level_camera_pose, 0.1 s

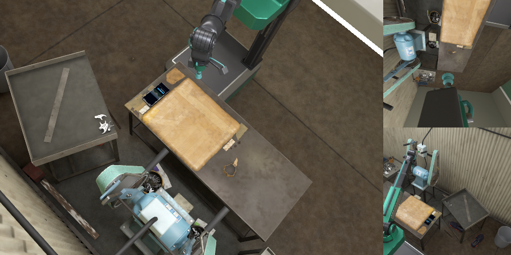R 191 1092 645, 8 99 -11, 36 7 93, 40. Camera 1755, 14 92 37, 99 -15 0
R548773411508599489536507593040

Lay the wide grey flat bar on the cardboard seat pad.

R540778413505598483540514591040
